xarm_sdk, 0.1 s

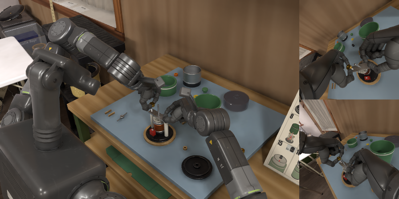R 436 -28 124, -38 73 -57, 89 46 0, 0, tips 18 38 107, 19 56 108, 7 44 74, -10 40 66, -21 39 60. L 437 33 128, -1 0 -100, -95 -30 1, 5, tips 18 -32 106, 18 -60 108, 6 -45 63, -10 -42 56, -22 -41 51. Base. Camera -84 -587 745, 52 62 -59, 74 -67 -6
right.set_servo_cartesian([435.5, -27.9, 124.0, 179.9, -55.5, 117.8])
right.set_gripper_position(0)
right.move_thumb(18.0, 37.9, 106.7)
right.move_index(18.7, 55.8, 107.7)
right.move_middle(6.5, 44.1, 74.1)
right.move_ring(-9.9, 40.0, 66.3)
right.move_little(-20.9, 39.1, 59.7)
left.set_servo_cartesian([436.9, 33.5, 127.7, 179.6, 0.1, -72.6])
left.set_gripper_position(45)
left.move_thumb(18.0, -32.3, 106.3)
left.move_index(18.3, -60.2, 107.8)
left.move_middle(6.4, -44.5, 63.3)
left.move_ring(-9.9, -42.2, 56.3)
left.move_little(-21.7, -41.4, 50.9)
base.move(0.0, 0.0, 0.0)

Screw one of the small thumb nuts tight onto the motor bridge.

right.set_servo_cartesian([435.5, -27.1, 120.8, 179.5, -55.6, 118.0])
right.set_gripper_position(4)
right.move_thumb(17.9, 38.0, 106.8)
right.move_index(18.6, 56.1, 107.8)
right.move_little(-20.6, 39.1, 59.8)
left.set_servo_cartesian([436.7, 34.1, 123.7, 180.0, 0.1, -72.6])
left.set_gripper_position(0)
left.move_thumb(18.6, -37.4, 103.9)
left.move_index(18.6, -54.3, 104.9)
left.move_middle(6.5, -44.6, 63.3)
left.move_ring(-10.1, -42.5, 56.2)
left.move_little(-21.0, -40.6, 51.4)
base.move(0.2, -0.1, 0.0)
